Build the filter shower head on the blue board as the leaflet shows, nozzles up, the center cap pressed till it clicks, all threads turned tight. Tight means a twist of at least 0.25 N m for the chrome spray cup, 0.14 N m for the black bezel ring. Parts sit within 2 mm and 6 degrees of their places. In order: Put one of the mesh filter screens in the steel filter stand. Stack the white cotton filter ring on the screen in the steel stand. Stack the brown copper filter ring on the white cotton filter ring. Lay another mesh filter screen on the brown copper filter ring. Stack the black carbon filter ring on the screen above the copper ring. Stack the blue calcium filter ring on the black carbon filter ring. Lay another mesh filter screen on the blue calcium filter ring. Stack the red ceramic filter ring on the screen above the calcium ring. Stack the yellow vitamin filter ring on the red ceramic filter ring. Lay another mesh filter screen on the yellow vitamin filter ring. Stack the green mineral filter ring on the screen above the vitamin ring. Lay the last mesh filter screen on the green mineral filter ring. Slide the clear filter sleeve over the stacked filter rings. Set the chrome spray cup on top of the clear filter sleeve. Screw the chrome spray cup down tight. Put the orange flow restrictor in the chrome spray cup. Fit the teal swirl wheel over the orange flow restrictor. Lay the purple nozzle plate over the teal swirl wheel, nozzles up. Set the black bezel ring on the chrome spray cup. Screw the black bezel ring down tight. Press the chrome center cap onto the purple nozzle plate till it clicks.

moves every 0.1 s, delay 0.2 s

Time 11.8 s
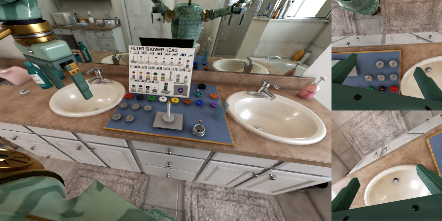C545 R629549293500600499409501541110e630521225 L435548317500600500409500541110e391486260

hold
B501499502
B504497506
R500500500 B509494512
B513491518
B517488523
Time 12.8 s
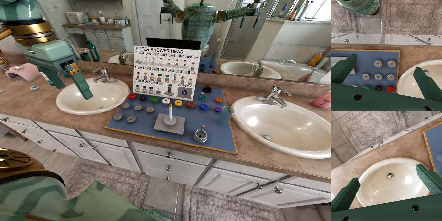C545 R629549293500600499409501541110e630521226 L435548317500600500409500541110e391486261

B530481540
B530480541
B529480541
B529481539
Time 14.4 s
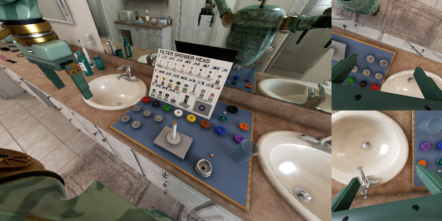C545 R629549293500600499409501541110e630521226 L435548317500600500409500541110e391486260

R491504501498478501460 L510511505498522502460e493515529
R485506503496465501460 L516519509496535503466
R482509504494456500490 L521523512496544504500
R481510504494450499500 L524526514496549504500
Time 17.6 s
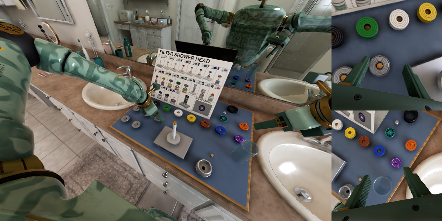C545 R584574307488588545597500525064e632529223 L492610352541588523550500413064e414520321

L497518505e510503505
L499513501e509498504
Le506499502
hold
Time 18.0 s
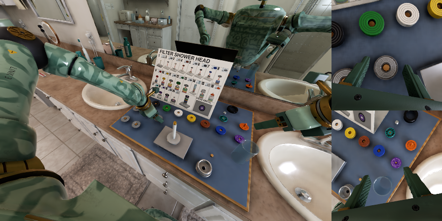C545 R584574307488588545597500525064e632529223 L491617354541588523550500413064e417522322

L499500500
hold
L499499500500500500477
hold
hold
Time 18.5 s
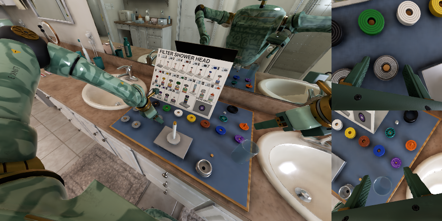C545 R584574307488588545597500525064e632529223 L491617354541588523550500413064e417522322

hold
L500495500
L500484499500500500497
L502472495500503500500e494481492
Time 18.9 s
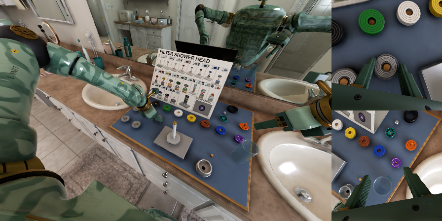C545 R584574307488588545597500525064e632529223 L491617354541588523550500413044e417521322

L504461489501507500500e492479489
L506455484501511501500e487478486
L507452480500514501500
L508453477500515500500
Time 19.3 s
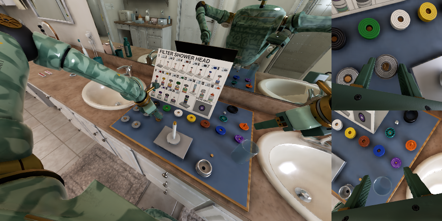C545 R584574307488588545597500525064e632529223 L492604351542588521544500410044e413513318

L509453474500517500500e485493488
L511458469500517500500e487497491
L513465463500516500500e492500495
L514476460500515500500e498501499
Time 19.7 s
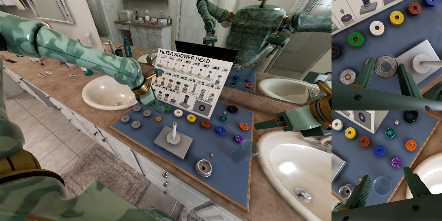C545 R584574307488588545597500525064e632529223 L496585341546588511523500403044e408509313

L513490460499514500500e504499502
L511501466499511500500e507498504
L508506476e508498504
L505505487e505500503
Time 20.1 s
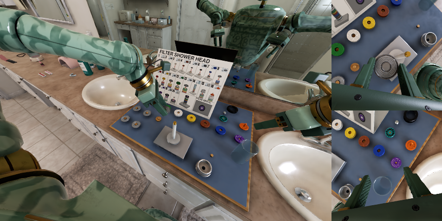C545 R584574307488588545597500525064e632529223 L502577324547588501501500400044e409508313

hold
hold
hold
L508502496
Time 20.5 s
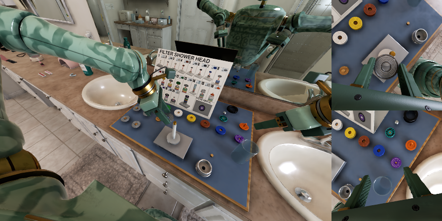C545 R584574307488588545597500525064e632529223 L504579321547588500500500400044e410508313

L516503493
L518502493500501500500
L514502494e514500507
L508505497e508506507
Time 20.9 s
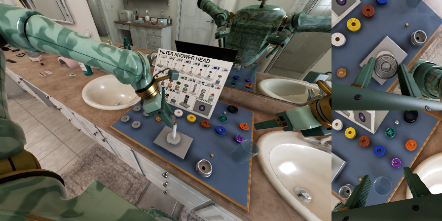C545 R584574307488588545597500525064e632529223 L508579319547588500500500400044e416505316

L503507499e503509506
L501507500e501507504
L500505499e500504502
L500503499
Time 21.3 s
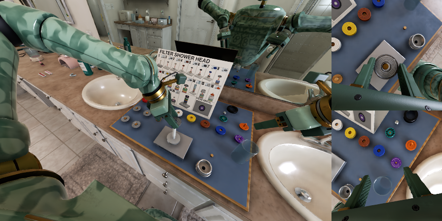C545 R584574307488588545597500525064e632529223 L511582318547588500499500400044e418508318

hold
hold
hold
L499498500
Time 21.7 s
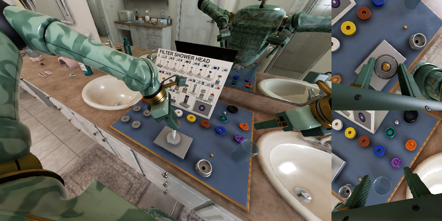C545 R584574307488588545597500525064e632529223 L511583318547588500499500400044e418509318

L499498501
L499500501
L499503500
L500503500
hold
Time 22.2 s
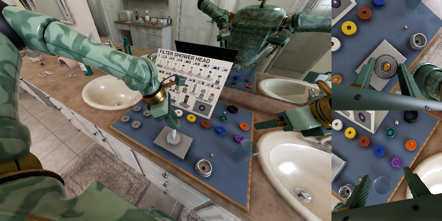C545 R584574307488588545597500525064e632529223 L511583318547588500499500400044e418509318

hold
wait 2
L499499498
hold
hold
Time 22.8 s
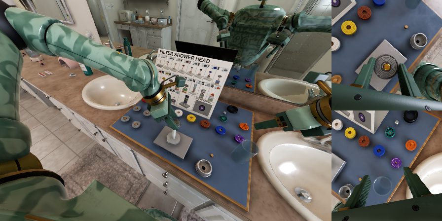C545 R584574307488588545597500525064e632529223 L511584318547588500499500400044e418509318

L500500499
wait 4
L500499500
L500499501
hold
L500500501
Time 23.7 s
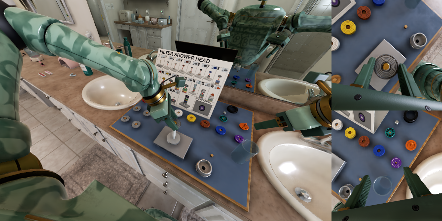C545 R584574307488588545597500525064e632529223 L511584318547588500499500400044e418509318

hold
hold
L500500499
hold
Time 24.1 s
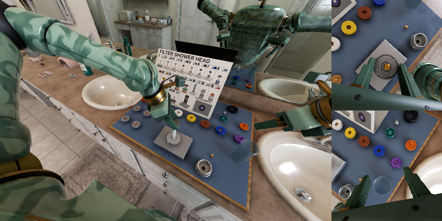C545 R584574307488588545597500525064e632529223 L511584319547588500499500400044e418509318

hold
hold
L500513499
L500529499
L500545499499500500500
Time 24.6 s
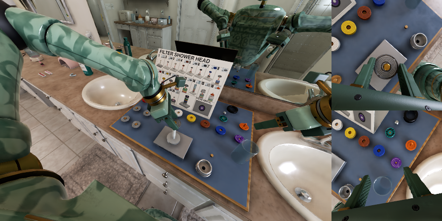C545 R584574307488588545597500525064e632529223 L511585319547588500499500400044e419509319

L501549499e512527514
L500540499e509527512
L500528499e505519508
L500513499
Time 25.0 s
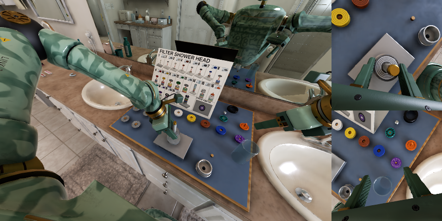C545 R584574307488589545597500525064e632529223 L511604318546589499499500400044e423519324

hold
hold
L499499499
L499499499500500500520
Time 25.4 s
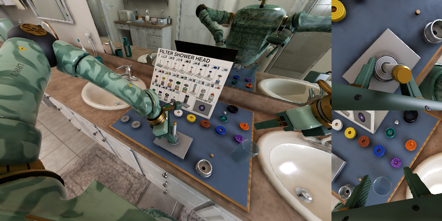C545 R584574307488588545597500525064e632529223 L511607318547588500499500400044e424521325

hold
hold
hold
R498500501 L500498500
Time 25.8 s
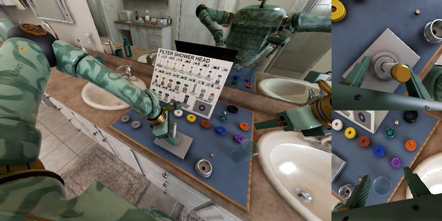C545 R584574307488588545597500525064e632529223 L511607318547588500499500400064e424521325

R491500507 L500488500
R482501515 L500475500
R470503525 L499460500
R462506532 L499450500e487474486
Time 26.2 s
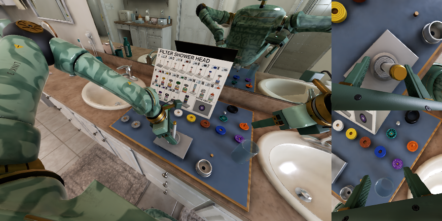C545 R580574310488588545597500525064e631528228 L511602318547588500499500400064e423518324

R458509535 L497445502e483477484
R457514535 L493447504501499500500e480479482
R458518535 L477463511501494500500e468493480
R460521534 L460483520500489501500
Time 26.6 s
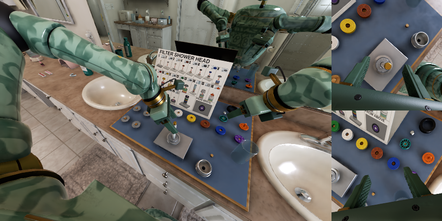C545 R564579324488589545597500525064e621529248 L510581319547588500500500400064e416508317

R459522535 L451504524499486500500
R460523534 L452519524500486500500
R461523533 L455529522500485501500
R461523533 L458535521500484501500
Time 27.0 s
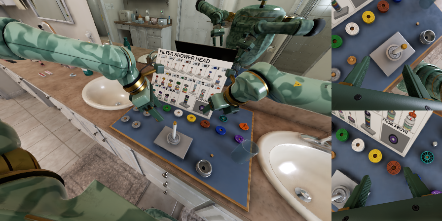C545 R547588338488589545597500526064e606534264 L492580327547588508518500402064e398515308

R460524534 L459539521500484500500
R460524534 L460540520501485500500
R463525532 L463540518501486501500
R468525528 L468537516500487501500
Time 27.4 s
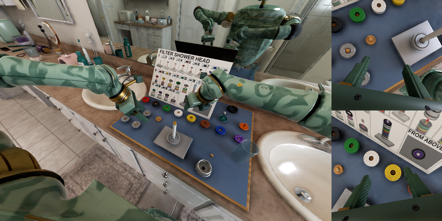C545 R528600354488589544597500526064e587541276 L473597337544588519541499409064e385530299

R477523520 L477531511500491501500
R487517511 L487522506
R496509505 L495511502
hold
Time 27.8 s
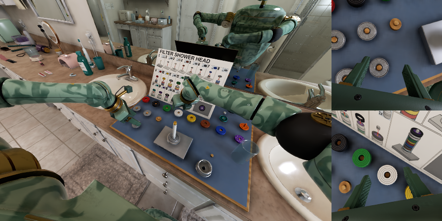C545 R520608361488589545597500526064e571548280 L464608340541588523550500413064e382537295

hold
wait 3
L500499499
hold
hold
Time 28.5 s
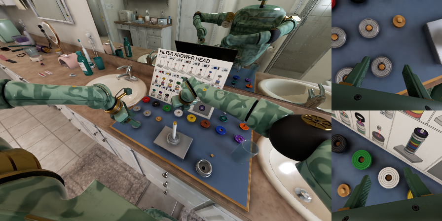C545 R519608362488588545597500526064e570549280 L464609341540588523550500413064e382537295

hold
R500509499
R499518499
R499521498
R500516499
R500509499
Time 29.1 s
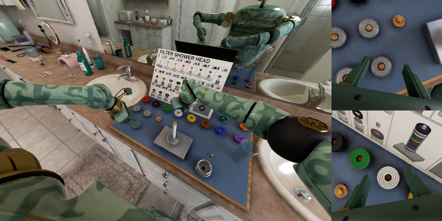C545 R519613361488588545597500526064e569552279 L464609341540589523550500413064e382537295

hold
hold
hold
hold
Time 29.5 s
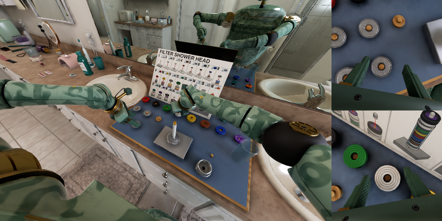C545 R519617361488588545597500526064e568554279 L464609341540588523550500413064e382537295

hold
hold
R500499499
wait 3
R500499500500500500477
hold
hold
R500500499
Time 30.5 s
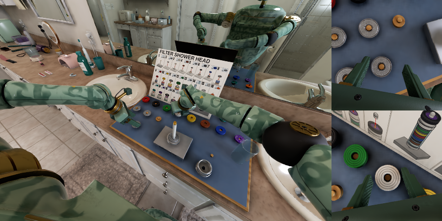C545 R519617361488588545597500526047e568554279 L464609341540588523550500413064e382537295

R500494498
R500485497
R499474491
R499466480500501500500
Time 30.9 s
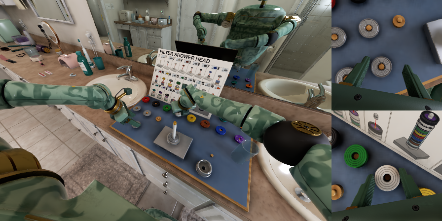C545 R519614361488588545597500526047e569552279 L464609341540589523550500413064e382537295

R498462471500502500500
R498461466
R498461463499502500500
R498462462499502500500
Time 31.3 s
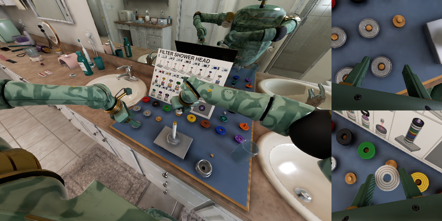C545 R518599350489588546597500524047e579541278 L464609341540588523550500413064e382537295

R497463461499502500500
R497465460499502500500
R497469457499502500500
R497474454500502500500
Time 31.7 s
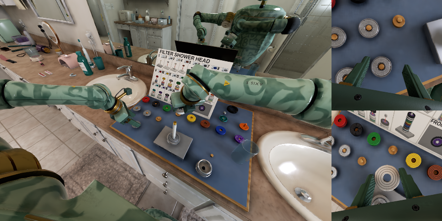C545 R518582332490588546598500520047e587529275 L464609341540588523550500413064e382537295

R497483454500502500500
R497493457499502500500
R498501465
R498506476499501500500
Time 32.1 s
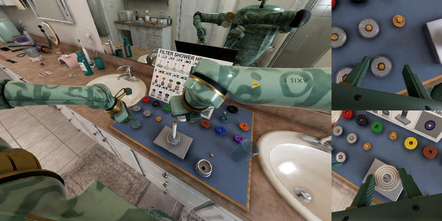C545 R517576316491588547598500518047e591522271 L464609341540588523550500413064e382537295

R499506487
R499504494
hold
hold
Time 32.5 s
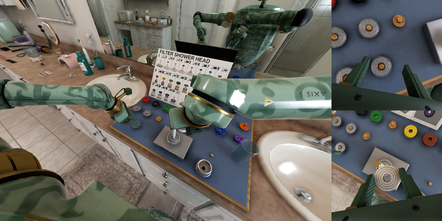C545 R516578309492588546599500517047e592522271 L464609341540588523550500413064e382537295

R500499500
R497500505
R490501513
R486502518
R487502517
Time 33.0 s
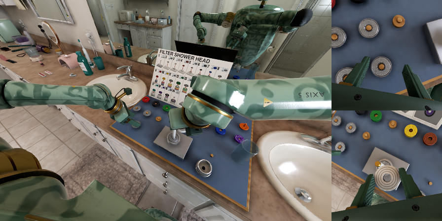C545 R515579312492589546599500517047e590523272 L464609341540589523550500413064e381537295

R491503511
R496506505
R499507501
R500507500
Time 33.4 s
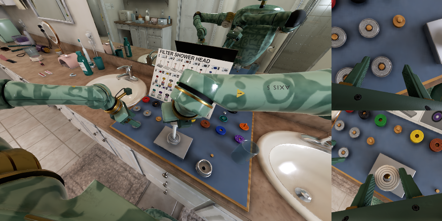C545 R511580317492589546599500517047e585524275 L464609341540589523550500413064e382537295

R500505499
hold
hold
R500499500
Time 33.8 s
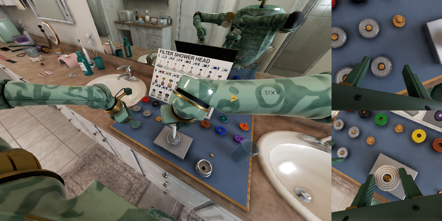C545 R511583317492588546599500517047e585526275 L464609341540589523550500413064e382537295

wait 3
R500501499
R500503499
R500504499
hold
hold
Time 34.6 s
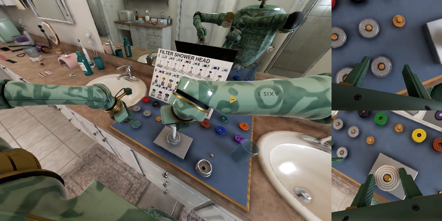C545 R511584317492588546599500517047e585526275 L464609341540588523550500413064e382537295

hold
R500513500
R501529500
R501542500
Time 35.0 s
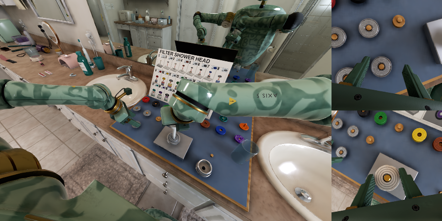C545 R511585317492588546599500517047e585528275 L464609341540588523550500413064e382537295

R500546500
R500539500
R500527500
R501514500
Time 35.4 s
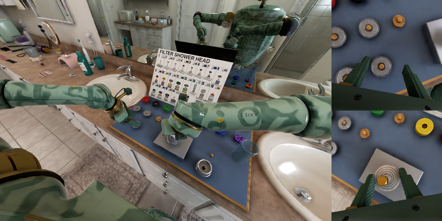C545 R511602317492588546599500517047e584539277 L464609341540589523550500413064e382537295

hold
hold
hold
R500499500500500499517
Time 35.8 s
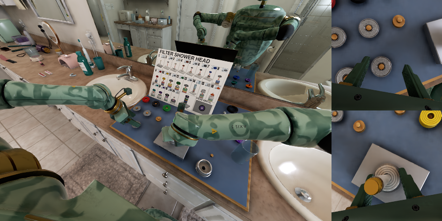C545 R511607317491588546598501517047e584541277 L464609341540588523550500413064e382537295

hold
hold
hold
R500494499
R500483499
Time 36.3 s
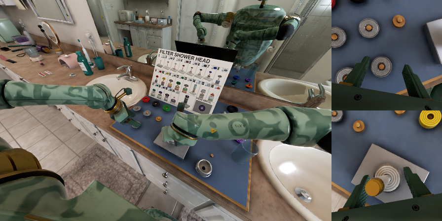C545 R511607317492589546598500517064e584541277 L464609341540588523550500413064e382537295

R500469499
R500456499
R501448500
R502446501
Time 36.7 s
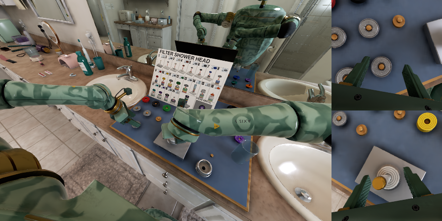C545 R511598317492588546598500517064e585533276 L464609341540588523550500413064e382537295

R512455507500501500500
R529472516500503500500
R542493523500504501500
R545510526500505501500
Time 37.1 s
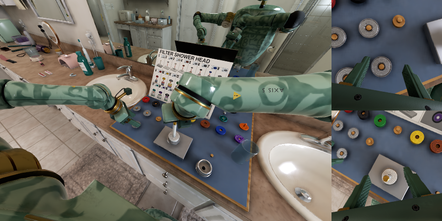C545 R517578320493588546599500515064e589523273 L464609341540588523550500413064e382537295

R544523525500505500500
R541531523500505499500
R538535521501505499500
R536537520501506500500
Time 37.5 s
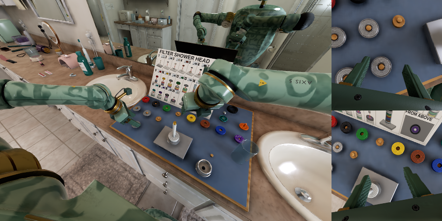C545 R532584330495589546600500510064e599530269 L464609341540588523550500413064e382537295

R533537519501505500500
R531538517500505500500
R524533513500504500500
R515525508
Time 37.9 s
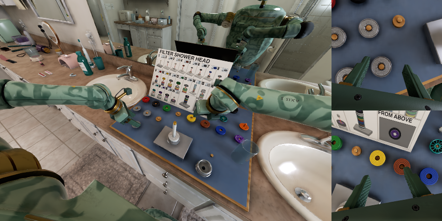C545 R547599338499588547600500502064e603540267 L464609341540588523550500413064e382537295

R507515503
hold
hold
hold
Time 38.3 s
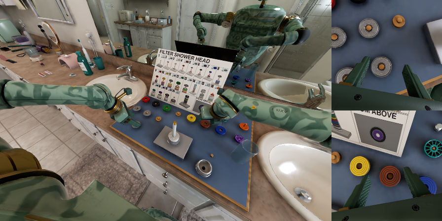C545 R553609341500589546600500500064e603545266 L464609341540588523550500413064e382537295

hold
R500508500
R500517501
R501520501
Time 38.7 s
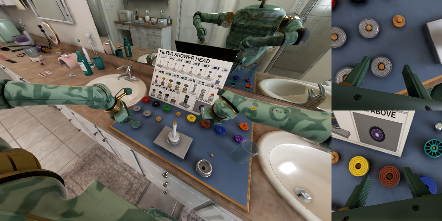C545 R553611341500589547600500499064e603546266 L464609341540588523550500413064e382537295

R501515501
R500509499
hold
hold
